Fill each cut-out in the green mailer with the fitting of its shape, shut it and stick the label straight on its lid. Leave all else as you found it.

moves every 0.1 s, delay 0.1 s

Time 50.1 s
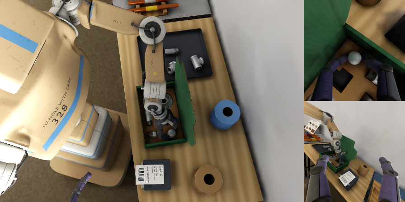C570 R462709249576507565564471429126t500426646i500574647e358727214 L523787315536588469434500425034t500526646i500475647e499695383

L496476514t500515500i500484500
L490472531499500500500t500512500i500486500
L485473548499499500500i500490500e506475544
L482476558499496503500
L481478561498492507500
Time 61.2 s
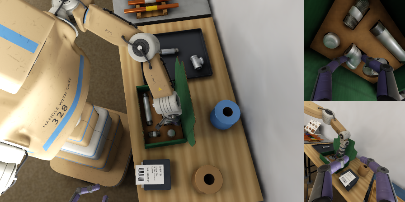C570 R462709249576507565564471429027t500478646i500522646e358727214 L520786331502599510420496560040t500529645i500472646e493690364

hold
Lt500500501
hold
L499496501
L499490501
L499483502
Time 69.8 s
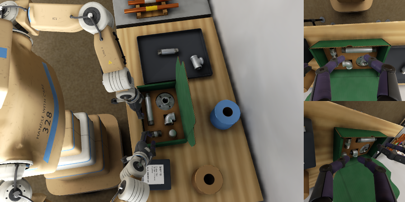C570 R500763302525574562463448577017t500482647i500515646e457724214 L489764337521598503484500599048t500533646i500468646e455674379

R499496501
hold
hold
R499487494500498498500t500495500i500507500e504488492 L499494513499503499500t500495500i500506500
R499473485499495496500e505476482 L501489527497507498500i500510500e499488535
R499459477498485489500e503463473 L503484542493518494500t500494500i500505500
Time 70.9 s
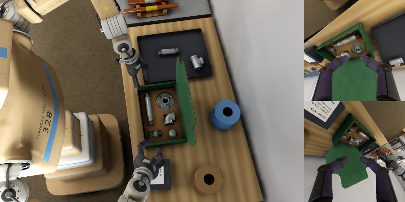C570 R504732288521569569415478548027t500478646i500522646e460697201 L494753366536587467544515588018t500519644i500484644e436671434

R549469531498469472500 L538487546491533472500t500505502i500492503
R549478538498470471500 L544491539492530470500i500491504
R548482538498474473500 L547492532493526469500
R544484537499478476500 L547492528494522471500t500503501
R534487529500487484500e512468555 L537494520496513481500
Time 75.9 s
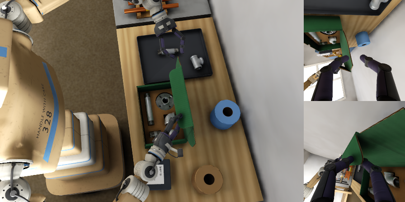C570 R527741318554508584530591472000t500491645i500506646e458722213 L526745391546551427588480542027t500522646i500478647e436689436

hold
hold
R498502498499501507500t500515493i500478486
R497499498500501512500t500505498i500492496
R496496498500501515500t500499500i500501500
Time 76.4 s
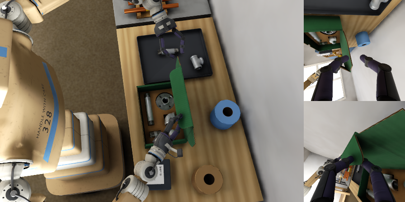C570 R527741318554510583526593472000t500491645i500506646e459721213 L526745391546551427588480542027t500522646i500478647e436689436

R496494498500501516500t500497500i500503500
R496493498500501516500t500496500i500505500
R496491499500501516500t500487500i500515500
R496491499501501516500t500487499
R495490498501501515500t500488499
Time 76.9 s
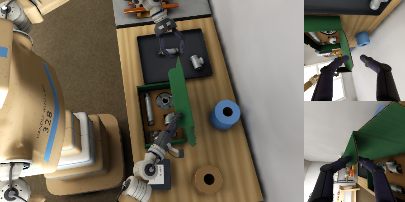C570 R525738317551524583497596474024t500477646i500518646e461715210 L526745391546551427588480542027t500522646i500478647e436689436

R491488489501501511500
R486487479500501508500t500497500
R484488469501501508500t500500501e488482475
R487490462503502511500t500503501
R497497460505504520500t500506500
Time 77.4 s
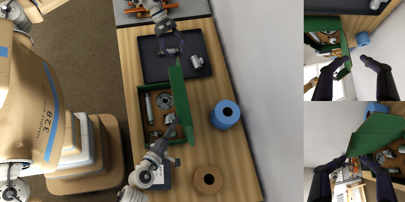C570 R519733304548532582478595477034t500471646i500522646e455706199 L526745391546551427588480542027t500522646i500478647e436689436

R508503461507507528500t500506500
R515507465508508532500
R519508469508509534500
R522510477508509535500
R526512484508509535500
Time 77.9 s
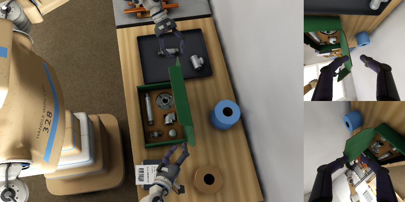C570 R527737287537545581426567497028t500477646i500522646e455701197 L526745391546551427588480542027t500522646i500478647e436689436

R529515492508509534500
R530515498507508532500
R525512501505507525500
R517507501503505516500
R508503499501503508500
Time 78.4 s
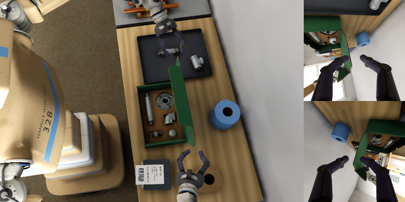C570 R541745285523550583403522513028t500477646i500522646e469699215 L526745391546551427588480542027t500522646i500478647e436689436

hold
hold
hold
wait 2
R499498501
R499497501
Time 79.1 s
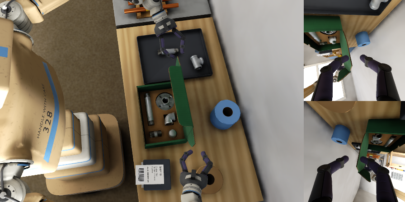C570 R542745285523551583403520514028t500477646i500522646e470698217 L526745391546551427588480542027t500522646i500478647e436689436

hold
hold
hold
R497505509t500505500i500496500 L499502492500500499500t500496500i500505500
R495511517 L500507484
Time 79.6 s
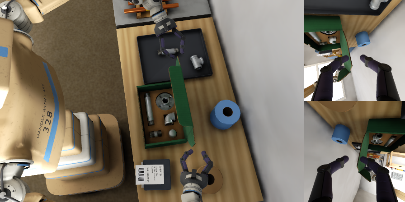C570 R542746286523551583403520514027t500478646i500522646e470699217 L526745390546551427588480542026t500522646i500479647e436689436

R495513520500500499500t500505500 L500509480t500496500i500506500
R495512518t500505500i500496500 L500509480t500496500i500506500
R496506511t500505500i500496500 L500507480t500496500i500506500
R497501504t500505500i500496500 L500506483t500496501i500506500
Rt500505500i500496500 L500503491t500496500i500506499
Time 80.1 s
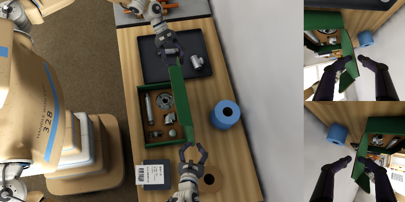C570 R541751294523551583403521514012t500487646i500516646e470703220 L527751380546550427588479542010t500515646i500488647e439692433

Rt500505500i500496500 Lt500495500i500506500
Rt500505500i500496500 Lt500494500i500505500
R497499500t500505500i500496500 L497498500500499500500t500495500i500499500
R494499501502503502500t500502500i500496500 L495498499498496501500t500499500i500502499
R491499501504507505500i500500501 L492499497495493503500t500494497i500512495
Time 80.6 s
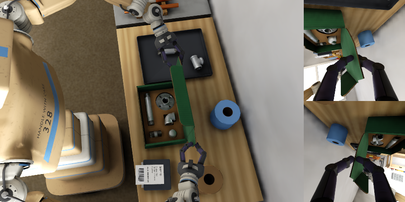C570 R540751294524550583403520516001t500493646i500511646e469704219 L527751379548550428587480545002t500510647i500491647e438693434

R489499500505510506500t500506497i500492497 L490499496494491504500t500489494i500521490
R489499501505511506500t500513493i500484492 L490499496494490505500t500484492i500524487
R489499502505510506500t500517491i500478488 L490499495493489505500t500484492
R488499502506510507500 L490499494492489504500i500522488e492504507
R487499504506510506500 L489499492492490504500e492504506
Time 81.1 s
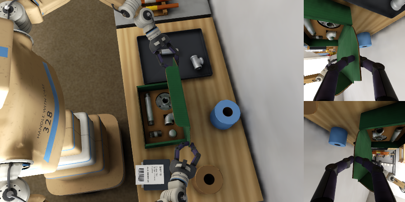C570 R536752294534546582407506536000t500494645i500509645e462712210 L523752377558546432578494562000t500509646i500495646e431694440

R487499506506510505500i500480490 L489499490493490504500i500521489
R487499508507510506500 L489499488492490504500
R486499509507510506500 L489499486492491503500t500483491i500518490
R487499511507510506500 L489500484492491504500
R488499511506510506500 L490500484492491505500
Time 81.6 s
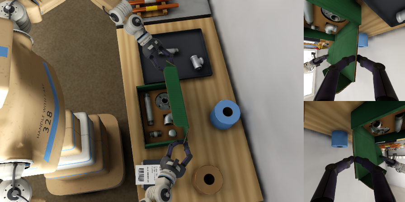C570 R530752296545542579416491553000t500494645i500508645e454719205 L518752374567542439564508576000t500510645i500496646e427698443

R489499511505510507500 L492500486493491505500
R490500510505510507500 L493501487493491506500i500520489
R491501510505509508500 L492502486493491507500
R491502509505509508500 L491504486493492507500i500522487
R490504508505509508500 L490506486492492506500
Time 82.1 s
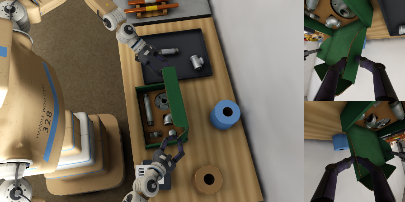C570 R525753300554543573429475566000t500495644i500509646e451723206 L515752370574542447547525585000t500509644i500494647e426701443

R489505507506509508500t500513494i500478488 L489508486492492506500
R488507507506509508500e495509503 L487510485492492507500
R487510506506509507500e493511503 L486514484492493506500
R484515504506507504500e487515501 L483520486493495503500
R481521502505504500500 L480525486495498501500
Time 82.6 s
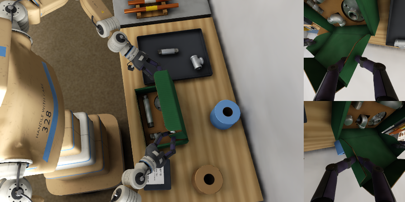C570 R519757302560542568445460573000t500496644i500511647e446729206 L509757366580541455530538587000t500509644i500494647e424707442

R482526499502502496500 L482529488498500498500e496524493
R483529498500500494500t500511495 L484531490500502495500e496525491
R487528497499498492500 L488529493501504494500
R489526498498498492500t500509496i500475486 L490525496502504495500
R493518499 L494516496501503497500
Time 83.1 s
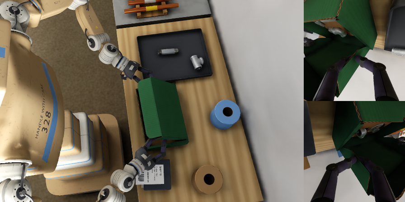C570 R512769301566533568441466573000t500498644i500512647e436737206 L502769364584533456533533589000t500509644i500494646e421719439

L497508497
Rt500511494i500476487
R498505501
Rt500509496i500481491
R498505501499498500500t500503499i500493497
Rt500498500i500501500
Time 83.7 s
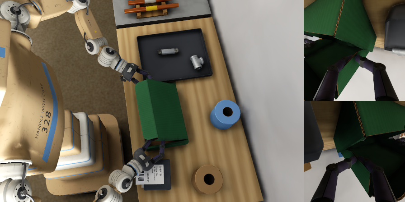C570 R511770301567532567441467574000t500498643i500512647e435738206 L501771364584532456534531589000t500509644i500494646e420721438

Rt500496500i500503500
Rt500494501i500504500
Rt500489501i500505499
Rt500488502i500502499
Rt500488502
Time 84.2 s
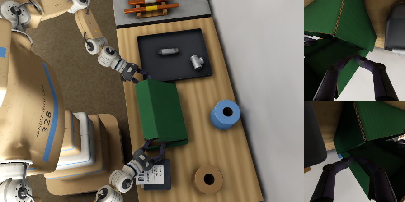C570 R511772301565533568440467573015t500486645i500517647e435738206 L501771364584532456534531589000t500509644i500493646e420721438

Rt500492502i500499500
hold
R497499500t500500501
R488499498t500504500
R477499495t500505499
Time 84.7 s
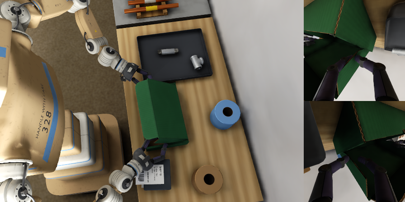C570 R509772301565533568440467573021t500479647i500517647e434738205 L502771364584532456534532589000t500509644i500493646e420721438

R469500493t500505499 Lt500486494i500524487
R468500489500500501500
R479495477498498504500t500501500
R493489466496495507500
R515483468493492511500
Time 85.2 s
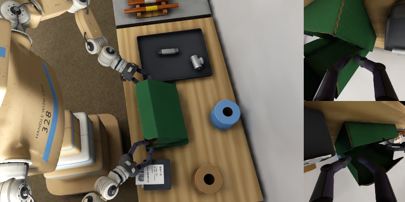C570 R497770291561539569440466572016t500484646i500516647e428730194 L502771364584532456534532589000t500509644i500494646e420721438

R535479478491491514500
R548478493491492514500
R553477509491492513500
R552477521491492514500
R544478529491492515500
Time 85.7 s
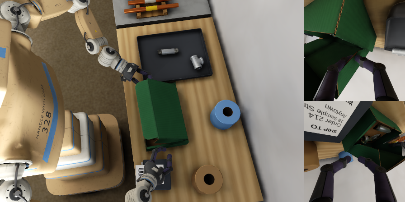C570 R521760290538562569438462568016t500484646i500516647e455716204 L502771364584532456534532589000t500509644i500493646e420721438

R522482541490492514500
R503485552490491514500
R490491551491492512500
R485494546492494510500
R484500532494496507500
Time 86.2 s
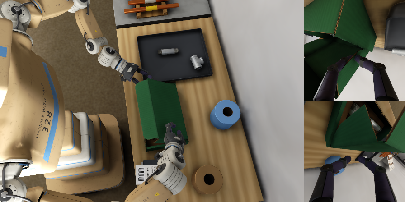C570 R523755315511578562438457565016t500484646i500516647e475703236 L502771364584532456534532589000t500509644i500493646e420721438

R485506516497498504500
R487510505
R489511499
R493507497
hold
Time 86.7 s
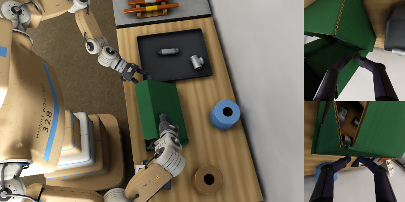C570 R518759319508579560438457565015t500484646i500516646e475705239 L501771364584532456534531589000t500509644i500494646e420721438

Rt500499500
hold
Ri500499500 Lt500489496i500518491
Rt500499501 Lt500496499i500507498
Lt500501500i500499500
Ri500500501 Lt500503500i500497500
Rt500498501 Lt500505499i500495499
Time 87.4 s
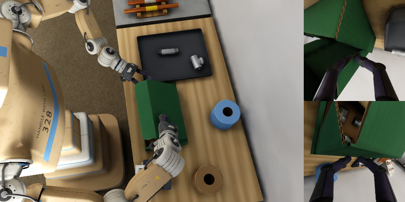C570 R517759319508579560438457565015t500485646i500516647e475705239 L501772364584532456534532588003t500511645i500491647e420721438

Lt500507500i500492499
Lt500508501i500491499
Rt500497501 Lt500507502i500494500
Lt500505502i500498501
Ri500500499 Lt500501501i500501501
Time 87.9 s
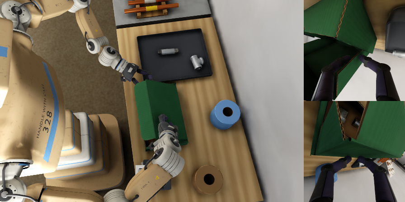C570 R517759319508580560438457565015t500485646i500516647e475705239 L501772363583533455535533588022t500521646i500482646e420721438

Rt500496501 L497499499t500496500
L487500497
L476500495t500496500
L468500494
Rt500497501 L465499496t500496499
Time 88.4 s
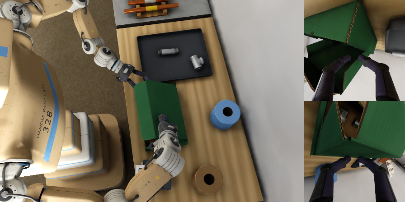C570 R517759319507580560438457565016t500483646i500516646e475705239 L493772362583533455535533588017t500518647i500484647e416723440

L469494513500500502500
L477487529500501504500t500500499e479473526
L484471529500501505500t500501500e481460529
L487456519500501507500
L492447498501501507500
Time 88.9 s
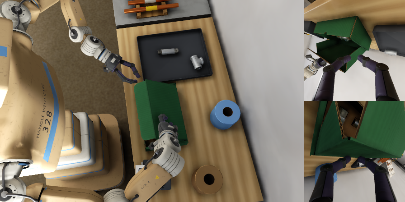C570 R517759319507580560438457565016t500483646i500516646e475705239 L481761373579540454533536588016t500517646i500484647e405709451

L496447477501501507500
L501461458501501507500
L505477446501501507500e565480471
L507488441500501506500e574475455
L507492439500501506500
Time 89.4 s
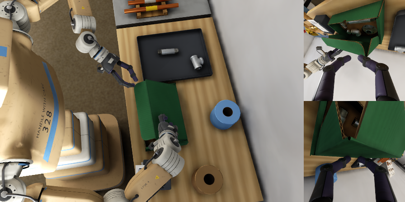C570 R517759319507580560438457565016t500483646i500516646e475705239 L482745351573550453530539587016t500517646i500484647e428697442

Rt500498501 L507495440500500506500
L506497446501500506500
L504505461501500505500e530479446
L503514476
L502519489
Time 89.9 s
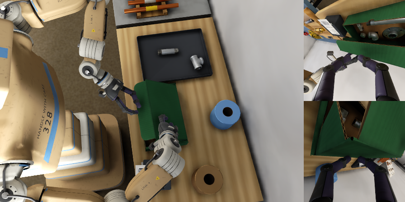C570 R517759319508579560438457565016t500483646i500516646e475705239 L486747327569555454527540588016t500517646i500484647e451684412

L500520497
L499517500500500499500
L499515501500500497500
R498500499 L501515500501500495500
R497500500t500499500 L502517501501500493500
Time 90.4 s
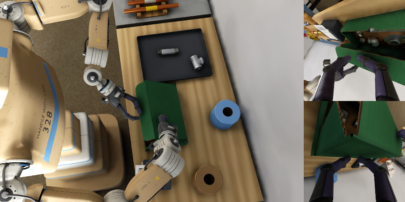C570 R517760319507580560438457565017t500482647i500516646e474705238 L487756326571553454528538588015t500515645i500484647e450696413

R497501500 L503517501501500492500t500502501
R497501499 L504515502501500493500e498522493
R496502499t500501500 L503515501501500494500t500504502e495527495
R495504499 L501516501501500494500e493528496
R494506499 L498517501t500505502e492528496
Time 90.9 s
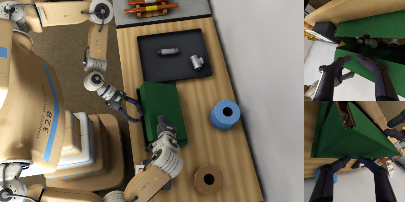C570 R516761318507580560438457565017t500483646i500516646e474707238 L488765326577546455532533589013t500514645i500484647e448708410

R493506499 L496516501500500497500e490527497
R493507499 L496514500500500497500t500506502e490525497
R493508500 L496511500500500497500t500506502e492520496
R493509500 L496508500500500497500t500507502e493517497
R493509499 L496506500500499497500e493515497
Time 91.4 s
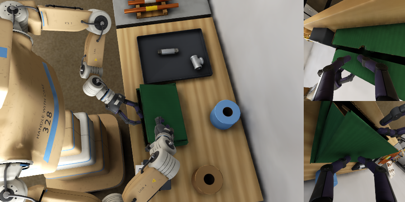C570 R514765318508579560438457565016t500483646i500516646e473710236 L487773326579543455534530589016t500517646i500484647e444719408

R493510499t500501500 L496503500e493512499
R493509500 L497501500e494508502
R494506500 Lt500502501
hold
Rt500499500 L500498500
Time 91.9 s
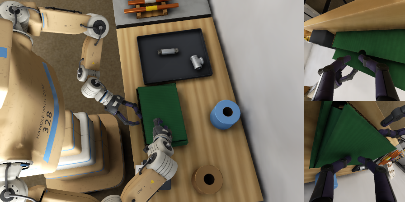C570 R512768318508579560438457565014t500485646i500516646e472712235 L486775326579542456534530589018t500518647i500484647e441724408

Lt500501500
L498496500
R497502500t500498501 L491489498500500502500t500501500e498501504
L485483496500499504500t500501500e496503506
Rt500497501 L491482497500498506500e499496508
Rt500497501 L500485498501498508500t500498500
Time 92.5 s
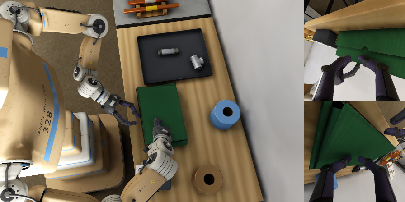C570 R512768318508580560438457565015t500484646i500516646e472712235 L482770325578547457531531590018t500519647i500484647e440724410

L506486500501498508500
L506485499500498508500
R497501500 L505486500500498508500e488512508
Rt500497502 L506487500501498508500e487523495
Rt500497502 L511490504502497509500e486531481
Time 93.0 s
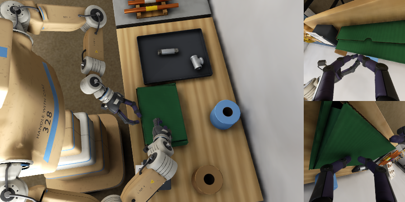C570 R512769318508580560438457565015t500484646i500516646e472712235 L486762324572558461522535591016t500517647i500484647e437726414

L520496507503496512500
Rt500497501 L527501508503495514500
L524505505502496514500
L513510502501497509500
R498497498 L503514501501499504500
